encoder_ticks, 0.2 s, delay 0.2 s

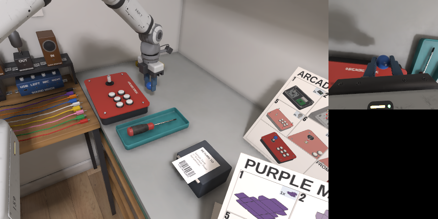R joints -28 58 74 0 47 -164, 643 313 77, 1 0 -100, 21 -98 0, 33. Torso joints 570. Base. Camera 319 -346 554, 40 66 -63, 88 -48 6
1726,2708,2891,2049,2587,183,33,570,0,0,2048

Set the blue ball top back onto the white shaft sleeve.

1621,2629,2971,2046,2585,170,0,570,0,0,2048
